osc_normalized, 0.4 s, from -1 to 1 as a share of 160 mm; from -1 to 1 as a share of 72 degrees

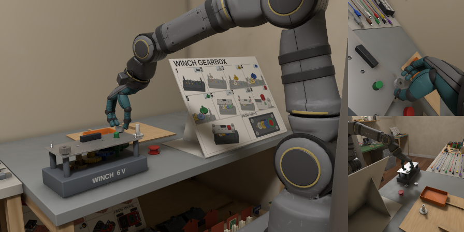R 511 94 109, 0 0 -100, 99 10 0, 32, tips 13 17 104, 20 61 105, 5 61 105. Base. Camera -160 508 290, 73 -65 -20, -67 -75 -1

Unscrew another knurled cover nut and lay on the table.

[-0.001, 0.003, -0.035, 0.002, 0.008, -0.301, 0.39, -0.001, 0.027, -0.003, 0.000, -0.007, 0.003, 0.000, -0.013, -0.003, 0.000, 0.000, 0.000]
